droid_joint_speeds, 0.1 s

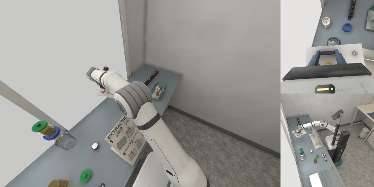R joints -75 49 61 -29 56 69, 337 704 244, 46 17 -87, 33 -94 -1, 50. Torso joints 523. Base. Head 33 46. Camera -9 194 755, 59 37 -72, 54 -84 0

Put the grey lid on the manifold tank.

[0.41, -0.21, 0.38, 0.27, -0.65, -1.06, 0.64, 0.000, 0.000, 0.000, 0.00, 0.00, 0.00]
